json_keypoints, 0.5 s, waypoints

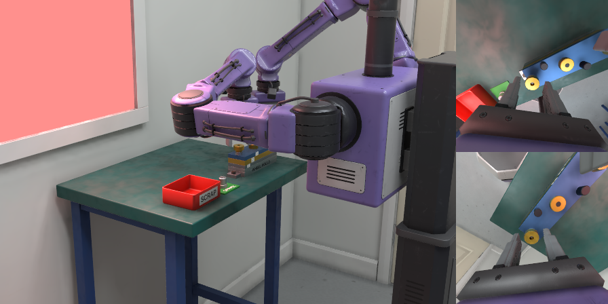R 469 -207 93, 0 0 -100, 63 78 0, 46. L 461 -50 100, 0 0 -100, -57 -82 0, 46. Base. Camera -454 1236 538, 57 -77 -29, -80 -60 1
{"right": {"points": [468.9, -206.5, 213.3, 447.9, -232.4, 93.4, 489.9, -180.9, 93.3]}, "left": {"points": [461.1, -50.4, 219.7, 441.7, -77.3, 99.7, 479.9, -22.9, 99.7]}, "base": [0.0, 0.0, 0.000]}

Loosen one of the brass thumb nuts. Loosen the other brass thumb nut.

{"right": {"points": [468.6, -206.7, 209.2, 447.5, -232.1, 89.1, 490.5, -181.5, 89.2]}, "left": {"points": [460.0, -49.9, 209.3, 438.7, -75.5, 89.3, 481.8, -24.9, 89.3]}, "base": [-0.1, 0.0, 0.000]}
